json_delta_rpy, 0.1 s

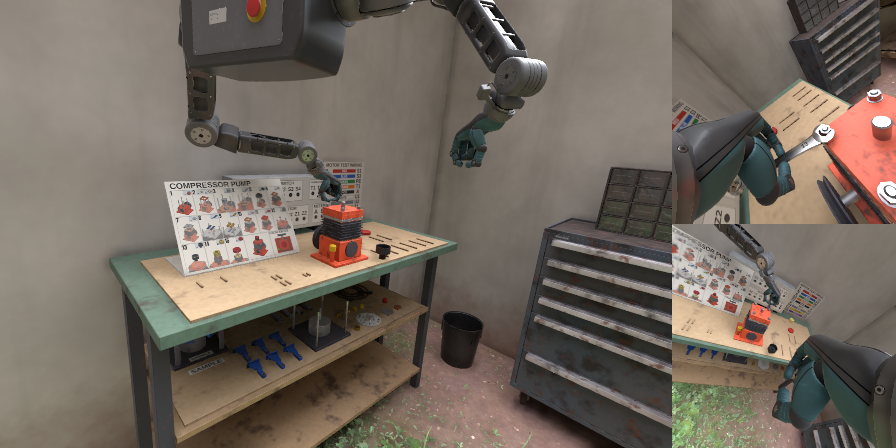R 295 -379 382, 0 1 -100, 65 76 0, 7, tips 17 31 106, 18 62 107, 7 44 74, -10 40 66. L 510 142 195, 3 -3 -100, -94 33 -4, 2, tips 18 -34 106, 19 -57 107, 7 -45 62, -10 -43 55. Base. Camera -560 -549 425, 83 51 -24, 54 -84 6

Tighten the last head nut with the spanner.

{"right": {"grip": 0.06}, "left": {"position": {"x": 5.2, "y": -2.4, "z": 0.3}, "rotation": {"roll": 0.0, "pitch": 0.0, "yaw": -4.1}, "grip": 0.00}}
